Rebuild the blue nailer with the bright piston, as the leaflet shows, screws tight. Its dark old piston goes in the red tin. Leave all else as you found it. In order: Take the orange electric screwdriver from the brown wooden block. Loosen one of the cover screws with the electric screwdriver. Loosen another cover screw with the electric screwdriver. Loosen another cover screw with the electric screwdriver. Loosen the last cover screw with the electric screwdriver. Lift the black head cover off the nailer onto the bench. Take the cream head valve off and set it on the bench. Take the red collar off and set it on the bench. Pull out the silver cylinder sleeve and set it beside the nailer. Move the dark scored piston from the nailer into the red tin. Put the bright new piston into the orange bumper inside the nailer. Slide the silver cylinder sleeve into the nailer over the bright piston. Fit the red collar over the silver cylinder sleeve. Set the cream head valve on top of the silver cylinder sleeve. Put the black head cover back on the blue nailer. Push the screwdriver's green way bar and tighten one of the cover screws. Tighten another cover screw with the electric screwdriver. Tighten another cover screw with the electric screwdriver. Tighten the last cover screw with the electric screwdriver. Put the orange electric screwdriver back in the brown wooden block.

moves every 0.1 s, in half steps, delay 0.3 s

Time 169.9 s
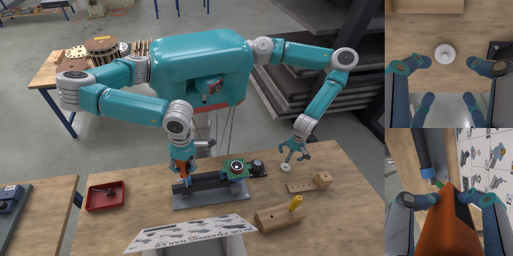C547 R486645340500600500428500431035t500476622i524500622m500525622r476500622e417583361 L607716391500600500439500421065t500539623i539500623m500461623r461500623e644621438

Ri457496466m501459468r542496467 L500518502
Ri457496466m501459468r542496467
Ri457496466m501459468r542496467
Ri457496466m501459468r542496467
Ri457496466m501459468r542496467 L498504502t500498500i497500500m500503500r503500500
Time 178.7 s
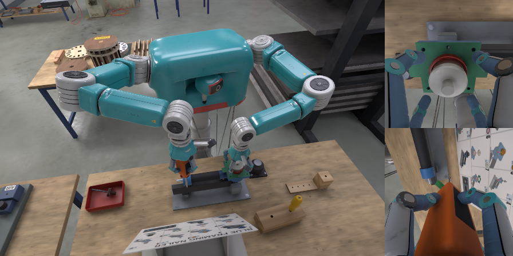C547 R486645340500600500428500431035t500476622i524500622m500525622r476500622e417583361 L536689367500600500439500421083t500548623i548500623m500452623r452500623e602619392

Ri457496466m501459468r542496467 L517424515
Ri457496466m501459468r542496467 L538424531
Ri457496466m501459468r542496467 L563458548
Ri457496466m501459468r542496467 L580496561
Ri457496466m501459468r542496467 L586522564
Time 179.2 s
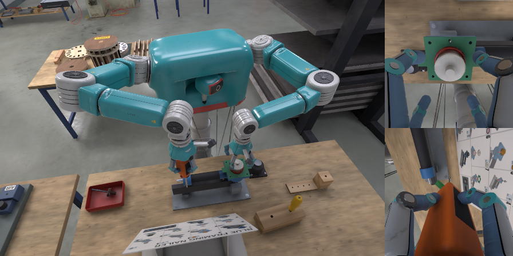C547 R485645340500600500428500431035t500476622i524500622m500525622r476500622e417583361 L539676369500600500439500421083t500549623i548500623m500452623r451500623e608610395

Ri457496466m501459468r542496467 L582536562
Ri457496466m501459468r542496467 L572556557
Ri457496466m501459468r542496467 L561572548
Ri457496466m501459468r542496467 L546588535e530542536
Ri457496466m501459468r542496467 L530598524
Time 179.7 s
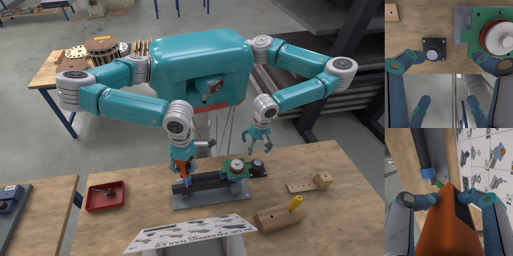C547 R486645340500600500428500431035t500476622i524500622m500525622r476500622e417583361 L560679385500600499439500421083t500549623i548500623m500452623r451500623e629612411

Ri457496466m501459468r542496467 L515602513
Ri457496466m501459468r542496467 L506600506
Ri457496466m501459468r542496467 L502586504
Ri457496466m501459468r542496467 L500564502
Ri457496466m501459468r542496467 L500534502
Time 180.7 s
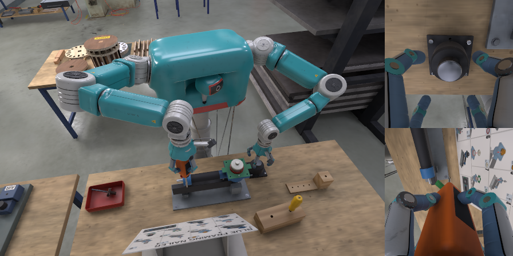C547 R486645340500600500428500431035t500476622i524500622m500525622r476500622e417584361 L570717391500600500439500421083t500549623i548500623m500452623r451500623e631633417

Ri457496466m501459468r542496467 L498530500t500498500i498500500m500502500r502500500e488514493
Ri457496466m501459468r542496467 L498538502500502500500t500495500i493500500m500507500r507500500
Ri457496466m501459468r542496467 L498538502t500501500i501500500m500499500r499500500
Ri457496466m501459468r542496467 L498536502500502500500t500501500
Ri457496466m501459468r542496467 L500528500
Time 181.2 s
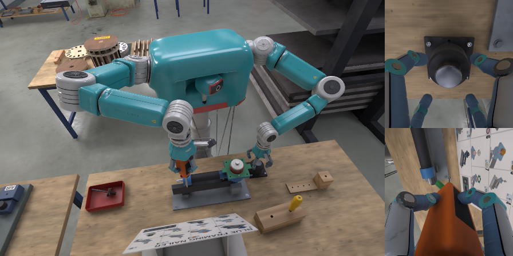C547 R486645340500600500428500431035t500476622i524500622m500525622r476500622e417583361 L569723391500600500438500421076t500545623i544500623m500456623r456500623e629636416

Ri457496466m501459468r542496467 L500516502
Ri457496466m501459468r542496467
Ri457496466m501459468r542496467
Ri457496466m501459468r542496467
Ri457496466m501459468r542496467 Lt500496500i496500500m500505500r504500500
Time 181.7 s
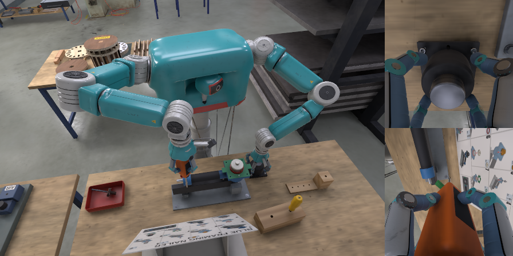C547 R486645340500600500428500431035t500476622i524500622m500525622r476500622e417583361 L569730391500600500438500422078t500546623i545500623m500455623r454500623e627641416

Ri457496466m501459468r542496467 Lt500495500i495500500r505500500
Ri457496466m501459468r542496467 Lt500495500i495500500m500505500r505500500
Ri457496466m501459468r542496467 Lt500495500i495500500m500501500r505500500
Ri457496466m501459468r542496467 L500498502t500495500i495500500r505500500
Ri457496466m501459468r542496467 Lt500495500i500500501r501500500
Ri457496466m501459468r542496467 Lt500496499i494500499m500507499r506500499
Ri457496466m501459468r542496467 Lt500490497i483500496m500518497r517500496
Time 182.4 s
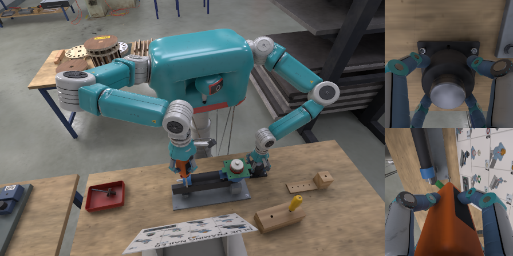C547 R486645340500600500428500431035t500476622i524500622m500525622r476500622e417583361 L569730391500600500438500422067t500538623i541500623m500458623r460500623e627641416

Ri457496466m501459468r542496467 Lt500483495i474500492m500527493r526500492
Ri457496466m501459468r542496467 Lt500482495i473500492m500527493r526500492
Ri457496466m501459468r542496467 Lt500483495
Ri457496466m501459468r542496467
Ri457496466m501459468r542496467
Ri457496466m501459468r542496467
Ri457496466m501459468r542496467
Ri457496466m501459468r542496467 L500494502
Ri457496466m501459468r542496467 L500476502
Ri457496466m501459468r542496467 L498454502
Ri457496466m501459468r542496467 L498432500
Ri457496466m501459468r542496467 L498414500
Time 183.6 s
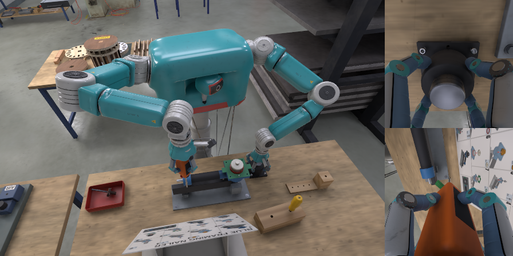C547 R486645340500600500428500431035t500476622i524500622m500525622r476500622e417583361 L569730391500600500438500422064t500537623i539500623m500459623r462500623e628640416

Ri457496466m501459468r542496467 L498400500
Ri457496466m501459468r542496467 L498394502e514430497
Ri457496466m501459468r542496467 L498390502
Ri457496466m501459468r542496467 L498388500500498500500
Ri457496466m501459468r542496467 L494388498i474499492r525499492
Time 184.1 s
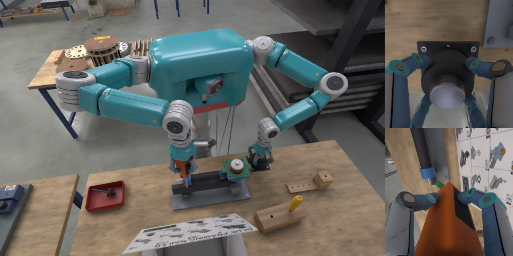C547 R486645340499600500428500431035t500476622i524500622m500525622r476500622e417583361 L569709391500600500438500422064t500537623i539500623m500459623r462500623e632625416

Ri457496466m501459468r542496467 L488390493i474499492r525499492
Ri457496466m501459468r542496467 L473398482i474499492r525499492
Ri457496466m501459468r542496467 L456408471500498500500i474498492r525498492
Ri457496466m501459468r542496467 L437432458i474498492r525498492e449464447
Ri457496466m501459468r542496467 L423456447i474498492m501527492r525498492
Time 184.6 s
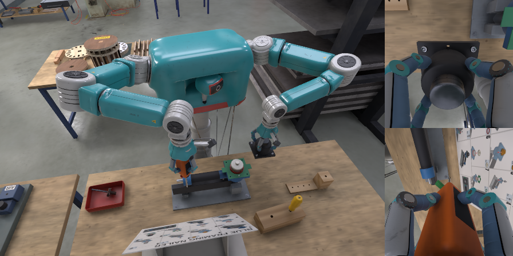C547 R486645340499600500428500431035t500476622i524500622m500525622r476500622e417583361 L567680390500600500438500422064t500537623i539500623m500459623r462500623e632608415

Ri457496466m501459468r542496467 L416474440i474498492m501527492r525498492
Ri457496466m501459468r542496467 L414488440i474498492m501527492r525498492
Ri457496466m501459468r542496467 L418502442i474498492m501527492r525498492
Ri457496466m501459468r542496467 L427516451i474498492m501527492r525498492
Ri457496466m501459468r542496467 L458538471i474498492m501527492r525498492
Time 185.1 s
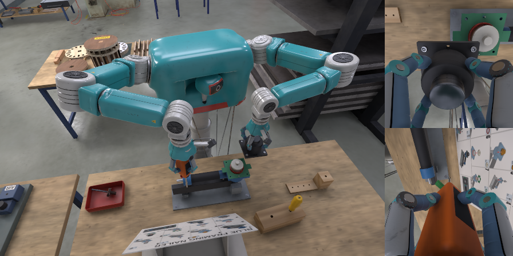C547 R486645340499600500428500431035t500476622i524500622m500525622r476500622e417583361 L548667376500600500439500421064t500537623i539500623m500459623r462500623e613604399

Ri457496466m501459468r542496467 L486554493i474498492m501527492r525498492
Ri457496466m501459468r542496467 L500550504i474498492m501527492r525498492
Ri457496466m501459468r542496467 L502534504i474498492m501527492r525498492
Ri457496466m501459468r542496467 L500514502i474498492m501527492r525498492
Ri457496466m501459468r542496467 Li474498492m501527492r525498492
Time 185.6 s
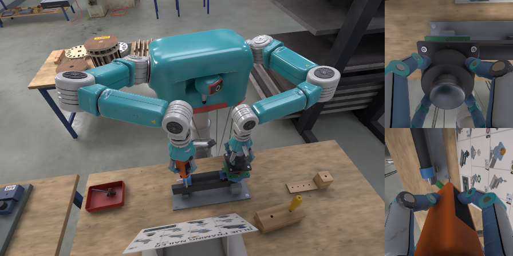C547 R486645340499600500428500431035t500476622i524500622m500525622r476500622e417583361 L536678367500600500439500421064t500537623i539500623m500459623r462500623e602612392

Ri457496466m501459468r542496467 Li474497492m501527492r525497492
Ri457496466m501459468r542496467 Li474497492m501527492r525497492
Ri457496466m501459468r542496467 Li474497492m501527492r525497492
Ri457496466m501459468r542496467 Li474497492m501527492r525497492
Ri457496466m501459468r542496467 L500496502500498498500i474497492m501527492r525497492
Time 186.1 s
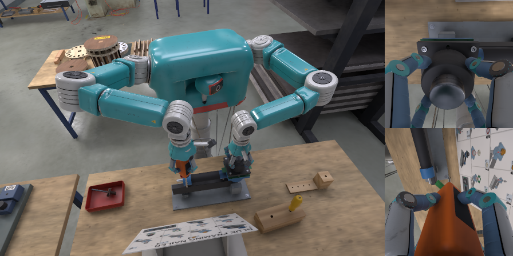C547 R486645340500600500428500431035t500476622i524500622m500525622r476500622e417583361 L536681367500600500439500421064t500537623i539500623m500459623r462500623e602613392

Ri457496466m501459468r542496467 Li474497492m501527492r525497492
Ri457496466m501459468r542496467 L500498504500500498500i474497492m501527492r525497492
Ri457496466m501459468r542496467 L500502504500500498500i474497492m501527492r525497492
Ri457496466m501459468r542496467 L500504502i474497492m501527492r525497492
Ri457496466m501459468r542496467 L500504502i474497492m501527492r525497492
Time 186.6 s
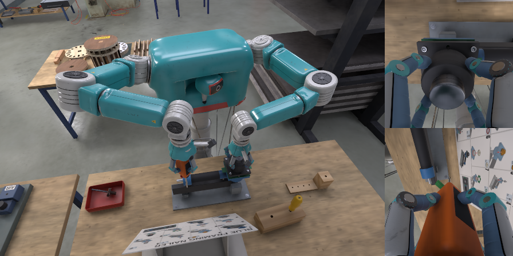C547 R486645340500600500428500431035t500476622i524500622m500525622r476500622e417583361 L536681367501600500439501421064t500537623i539500623m500459623r462500623e602613392

Ri457496466m501459468r542496467 L500504502i474497492m501527492r525497492
Ri457496466m501459468r542496467 L500504504t500484496i474497492m501527493r525497493
Ri457496466m501459468r542496467 L500504504i474497492m501527493r525497493
Ri457496466m501459468r542496467 L500504504i474497492m502527492r525496492
Ri457496466m501459468r542496467 L500502502i474496492m502527492r525496492
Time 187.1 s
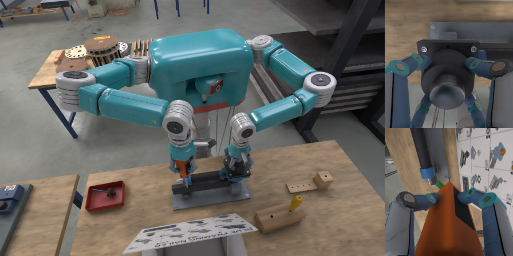C547 R486645340500600500428500431035t500476622i524500622m500525622r476500622e417583361 L536684367502600500439501420064t500537623i539500623m500459623r462500623e602615392

Ri457496466m501459468r542496467 Li474496492m502527492r525496492
Ri457496466m501459468r542496467 Li474496492m502527492r525496493
Ri457496466m501459468r542496467 Li474496492m502527492r525496493
Ri457496466m501459468r542496467 Li474496492m502527492r525496493
Ri457496466m501459468r542496467 Li474496492m502527492r525496493
Ri457496466m501459468r542496467 L500500502t500492498i486498497m501514497r513498497
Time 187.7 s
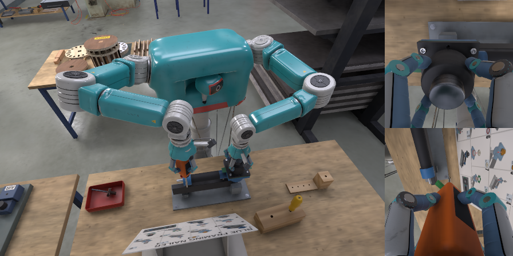C547 R486645340500600500428500431035t500476622i524500622m500525622r476500622e417583361 L536685367502600501439501421064t500537623i539500623m500459623r462500623e602616392

Ri457496466m501459468r542496467 Lt500499500i499500500m500501500r501500500
Ri457496466m501459468r542496467 Lt500502500i501500500m500499500r499500500
Ri457496466m501459468r542496467 Lt500503500i502500500m500498500r498500500
Ri457496466m501459468r542496467 Lt500504500i503500500m500497500r497500500
Ri457496466m501459468r542496467 Lt500506500i505500500m500495500r494500500
Ri457496466m501459468r542496467 Li504500500
Ri457496466m501459468r542496467 Lm500499500r497500500
Ri457496466m501459468r542496467
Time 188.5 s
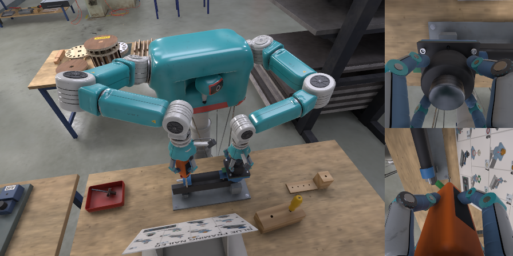C547 R486645340500600500428500431035t500476622i524500622m500525622r476500622e417583361 L536685367502600500439501420072t500541623i543500623m500456623r458500623e601616392

Ri457496466m501459468r542496467
Ri457496466m501459468r542496467
Ri457496466m501459468r542496467
Ri457496466m501459468r542496467
Ri457496466m501459468r542496467
Ri457496466m501459468r542496467
Ri457496466m501459468r542496467 L500486504t500508500i508500500m500493500r492500500
Ri457496466m501459468r542496467 L500466504t500517500i516500500m500484500r483500500
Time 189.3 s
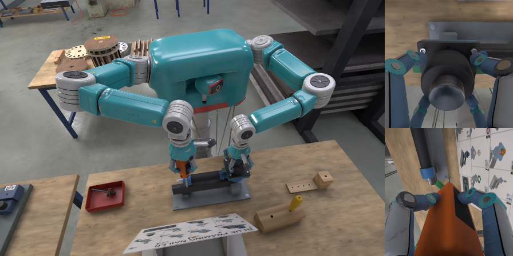C547 R486645340500600500428500431035t500476622i524500622m500525622r476500622e417583361 L536685367502600500439501420078t500545623i546500623m500454623r455500623e601616392

Ri457496466m501459468r542496467 L498450502t500524500i523500500m500477500r476500500
Ri457496466m501459468r542496467 L498442502t500518500i520500500m500480500r480500500
Ri457496466m501459468r542496467 L494438502500500502500
Ri457496466m501459468r542496467 L486434501496502506500t500504500
Ri457496466m501459468r542496467 L470444502489506511500
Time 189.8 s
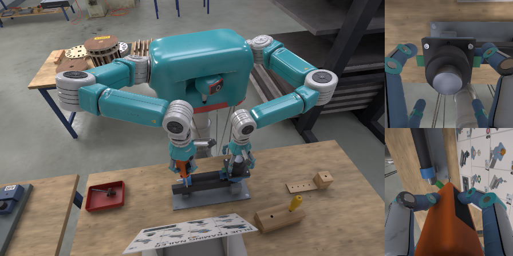C547 R486645340500600500428500431035t500476622i524500622m500525622r476500622e417583361 L536674367502600500439501420126t500570623i571500623m500429623r429500623e602611392

Ri457496466m501459468r542496467 L446466502483510517500e492486497
Ri457496466m501459468r542496467 L430484501479510521500e482496493
Ri457496466m501459468r542496467 L428492499477510521500
Ri457496466m501459468r542496467 L434494498479510519500
Ri457496466m501459468r542496467 L440496496481510517500
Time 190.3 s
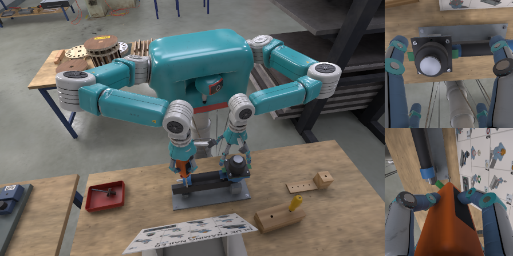C547 R486645340499600500428500431035t500476622i524500622m500525622r476500622e417583361 L525665367489599489436484425126t500573623i573500623m500427623r427500623e600605391

Ri457496466m501459468r542496467 L447498490483508513500
Ri457496466m501459468r542496467 L455498485489504509500
Ri457496466m501459468r542496467 L463498480494502506500
Ri457496466m501459468r542496467 L471496478
Ri457496466m501459468r542496467 L477496478
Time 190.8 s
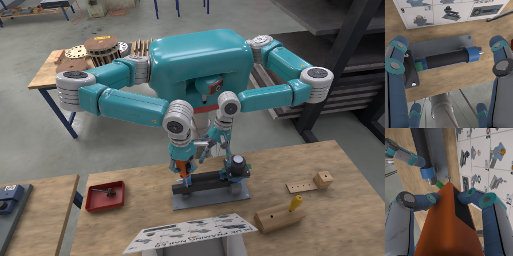C547 R486645340500600500428500431035t500476622i524500622m500525622r476500622e417583361 L508664364475593475434464434126t500573623i573500623m500427623r427500623e594608389

Ri457496466m501459468r542496467 L479496483
Ri457496466m501459468r542496467 L485498487
Rt500532478i457496466m501459468r542496467 L489498491
Rt500531479i457496466m501459468r542496467 L492498495
Rt500532478i457496466m501459468r542496467
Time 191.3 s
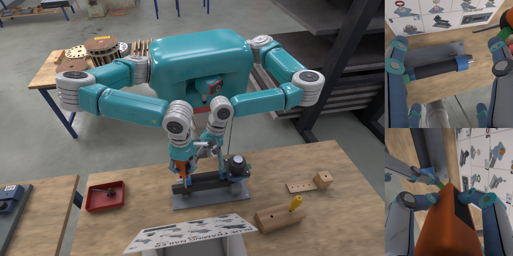C547 R485645339499600500428500431035t500476622i524500622m500525622r476500622e417583361 L502664358473593474434463435126t500572624i573500623m500427623r427500623e587609387

Ri457496466m501459468r542496467
Ri457496466m501459468r542496467 Lt500503499
Ri457496466r542496467 Lt500504498
Ri457496466m501459468r542496467 L513496515
Ri457496466m501459468r542496467 L540496539
Rt500531480i457496466m501459468r542496467 L565498554502500498500
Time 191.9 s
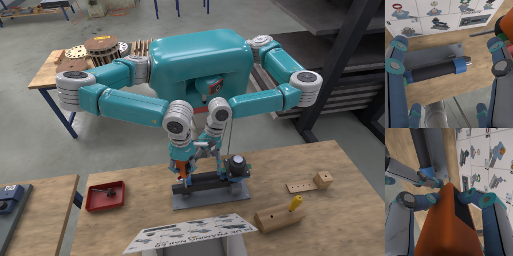C547 R485645339499600500428499431035t500477622i524500622m500525622r476500622e417583361 L501664357473593474434462435126t500571624i573500623m500427623r427500623e586609387

Ri457496466m501459468r542496467 L581498555504498498500t500499501
R508496507t500532479i457496466m501459468r542496467 L589496544506498496500
R519496509i457496466m501459468r542496467 L596494530509496493500
R537496516i457496466m501459468r542496467 L599494525511496491500e575482543
R551498521i457496466m501459468r542496467 L599494521511496493500e573480549
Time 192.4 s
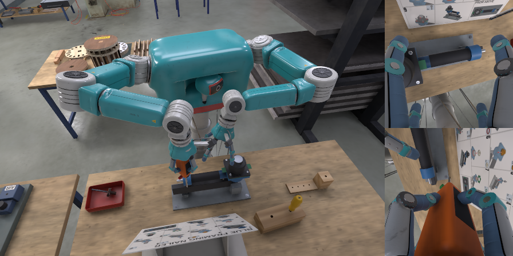C547 R486645340500600500428500431035t500476622i524500622m500525622r476500622e418583361 L519664368475594475434465434126t500573623i573500623m500427623r427500623e604608393

R562498528i457496466m501459468r542496467 L599494521511496493500
R572498531i457496466m501459468r542496467 L599494521511496491500
R580498533i457496466m501459468r542496467 L599494519511496491500
R582498533i457496466m501459468r542496467 L599494519511496491500
R582498533i457496466m501459468r542496467 L599492519509496491500
